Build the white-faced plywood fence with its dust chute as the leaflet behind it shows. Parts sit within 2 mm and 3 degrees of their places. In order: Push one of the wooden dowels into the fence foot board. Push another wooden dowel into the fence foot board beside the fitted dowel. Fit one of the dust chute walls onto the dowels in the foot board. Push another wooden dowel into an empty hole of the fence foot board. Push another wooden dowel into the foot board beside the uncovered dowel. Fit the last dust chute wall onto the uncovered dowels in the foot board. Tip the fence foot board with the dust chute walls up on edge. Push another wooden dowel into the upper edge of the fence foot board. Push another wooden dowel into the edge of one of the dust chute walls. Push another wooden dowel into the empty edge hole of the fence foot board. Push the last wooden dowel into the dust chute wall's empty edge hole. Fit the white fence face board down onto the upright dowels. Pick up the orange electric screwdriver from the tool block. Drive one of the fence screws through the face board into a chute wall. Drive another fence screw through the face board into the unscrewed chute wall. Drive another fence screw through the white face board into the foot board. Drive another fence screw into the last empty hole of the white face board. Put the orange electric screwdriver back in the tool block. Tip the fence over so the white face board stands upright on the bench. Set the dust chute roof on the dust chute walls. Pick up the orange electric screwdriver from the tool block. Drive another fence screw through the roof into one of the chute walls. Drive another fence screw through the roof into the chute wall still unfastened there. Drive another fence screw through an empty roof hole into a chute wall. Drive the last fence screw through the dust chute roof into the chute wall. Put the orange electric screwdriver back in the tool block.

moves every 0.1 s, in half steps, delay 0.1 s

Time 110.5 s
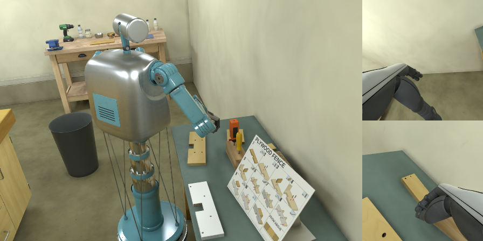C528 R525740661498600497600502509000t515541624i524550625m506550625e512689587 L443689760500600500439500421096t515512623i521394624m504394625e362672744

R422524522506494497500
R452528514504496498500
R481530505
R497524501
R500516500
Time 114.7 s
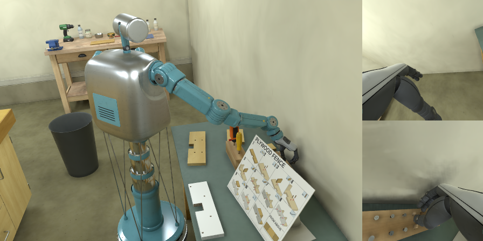C528 R615744582500600500584500446018t515530624i524563625m506563625e529667578 L443689760500600500439500421096t515512623i521394624m504394625e361672743

hold
hold
R502510501
R503520502
R503526502
R502522501
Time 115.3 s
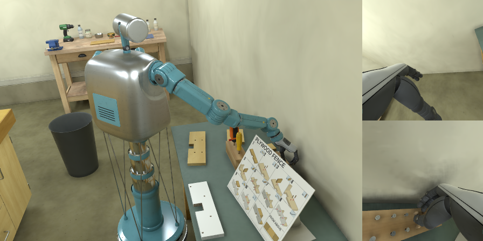C528 R616746582500600500584500446018t515530624i524563625m506563625e529668580 L443689760500600500439500421096t515512623i521394624m504394625e362672743

R500514500
hold
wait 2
Rt500505500i500496500m500496500
hold
Ri500496500m500495500
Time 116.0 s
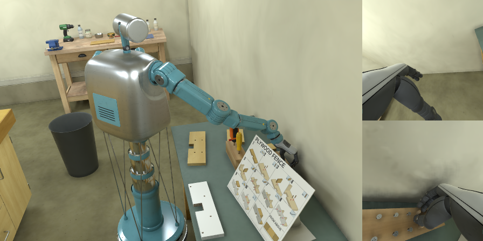C528 R616749582500600500584500446017t515531624i524563625m506563625e529670583 L443689760500600500439500421096t515512623i521394624m504394625e362672743

Rt500504500i500496500m500495500
Rt500504500i500496500m500495500
Ri500496500m500495500
Rt500504500i500495500m500495500
Rt500504500i500495500m500495500
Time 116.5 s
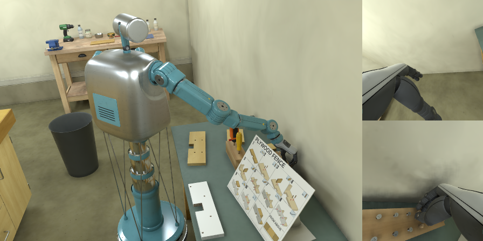C528 R616749582500600500584500446003t515538624i524556625m506555625e529670583 L443689760500600500439500421096t515512623i521394624m504394625e362672743

Rt499500500m500499500
Rt500503499i499499499m500499499
hold
Rt500506499i499498499m500497499
Rt500505499
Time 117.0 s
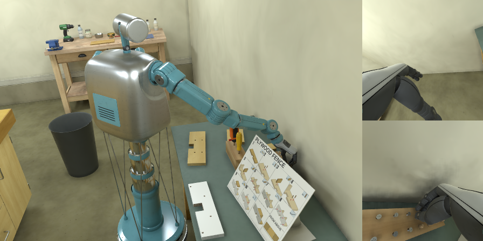C528 R616749582500600500584500446000t515538624i524554625m506552625e529670583 L443689760500600500439500421096t515512623i521394624m504394625e362672743

hold
hold
hold
hold
hold
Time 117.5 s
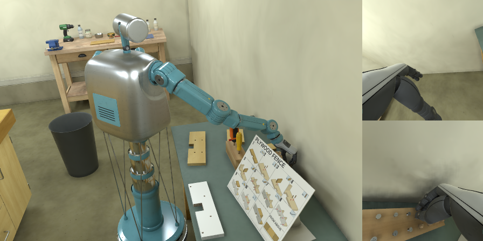C528 R616749582500600500584500446000t515539625i524554626m507551625e529670583 L443689760500600500439500421096t515512623i521394624m504394625e362672743

R500488500
R500478500
R500470500
R496466502
R494456510499498502500
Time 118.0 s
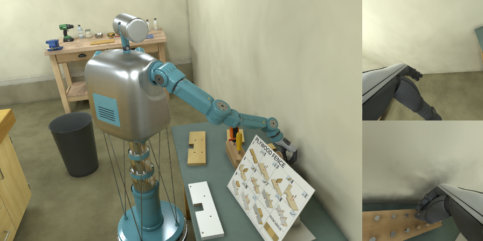C528 R616745582500600500584500446000t515539625i524554626m507551625e529668580 L443689760500600500439500421096t515512623i521394624m504394625e362672743

R486452524498496503500
R470458552497494505500e501468470
R453468577495492509500
R445476591496492511500
R446480593496492511500
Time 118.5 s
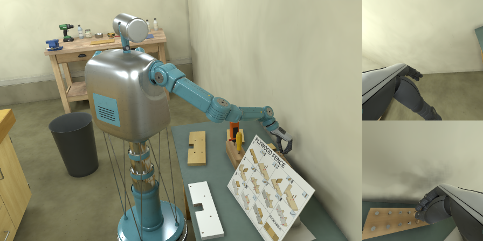C528 R609734592497600497587501450000t515539625i524554626m507551625e529661572 L443689760500600500439500421096t515512623i521394624m504394625e362672743

R446484593496492511500
R445488595498492511500
R441492593499490509500
R438494591499490509500
R432498585499488509500
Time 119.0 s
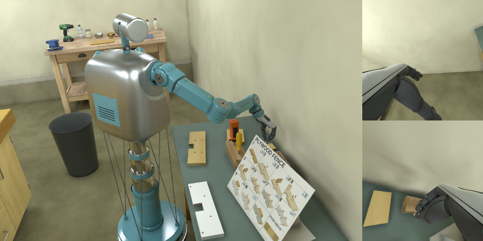C528 R594730617489599494590508457000t515539625i524554626m507551625e529665576 L443689760500600500439500421096t515512623i521394624m504394625e362672743

R428500580500488507500
R420502574502486504500e494520515
R414504568503484502500
R409506560504482500500
R406508554505482499500
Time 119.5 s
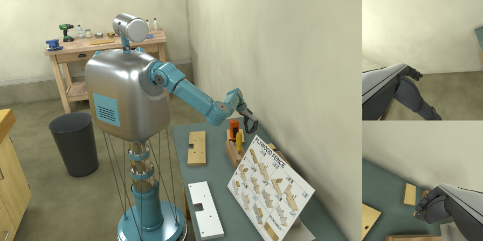C528 R574730637485599493594512468000t515539625i524554626m507551625e528671582 L443689760500600500439500421096t515512623i521394624m504394625e362672743

R402512549505480499500
R399514545506480497500
R399516543505480496500
R400518541506480494500e475530511
R400520541506480494500e473532514
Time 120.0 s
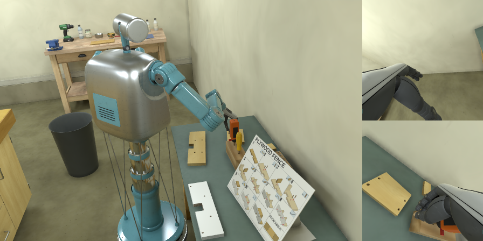C528 R548733651490599495599510486000t515539625i524554626m507551625e521679583 L443689760500600500439500421096t515512623i521394624m504394625e362672744

R399522538506480494500e468536519
R399526538504480493500
R402530538504480493500
R411532534504480493500
R426532528504482493500
